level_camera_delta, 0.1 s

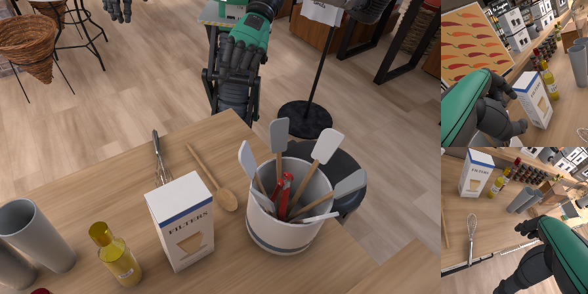R -210 328 740, 0 100 0, -24 0 -97, 96, tips 15 -12 123, 21 106 124, 4 106 125, -13 107 122, -28 104 102. L 11 374 517, -35 89 -30, 21 38 90, 23, tips 15 -20 124, 15 -73 125, 6 -44 74, -10 -40 66, -22 -39 60. Camera 749, 0 76 65, 100 0 0

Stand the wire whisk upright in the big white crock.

R500500500 L469541522496513486501t500500500i500500500m500500500r500500500l500500500
